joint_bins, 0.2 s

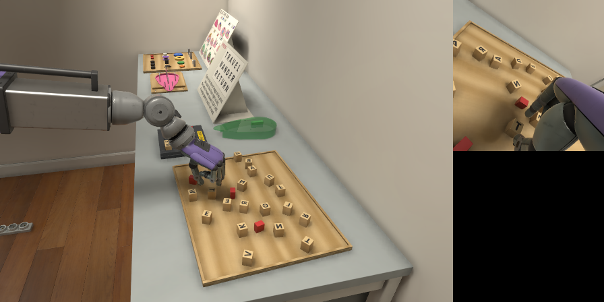R joints 18 80 157 -18 -46 30, 743 -249 882, 0 0 -100, 78 -63 0, 13, tips 15 25 122, 15 70 123, 7 36 87, -9 31 79, -18 32 70. Torso joints 696. Base. Camera 410 -815 1385, 48 70 -53, 83 -56 1

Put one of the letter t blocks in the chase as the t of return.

128 123 133 126 132 131 23 128 132 128 128 126 128 128 128 128 128 128 128 128 128 128 128 128 128 128
